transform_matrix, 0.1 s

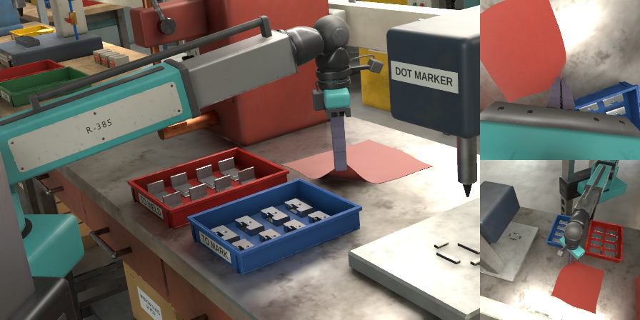R 484 -551 53, 0 0 -100, -98 -21 0, 2. Camera -920 -771 601, 90 28 -34, 25 -96 -12
matrix: 0.210 -0.978 0.003 0.484 -0.978 -0.210 0.005 -0.551 -0.004 -0.004 -1.000 0.053; gripper: 0.002

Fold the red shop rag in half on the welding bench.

matrix: 0.336 -0.942 0.002 0.499 -0.942 -0.336 0.005 -0.556 -0.004 -0.004 -1.000 0.063; gripper: 0.004
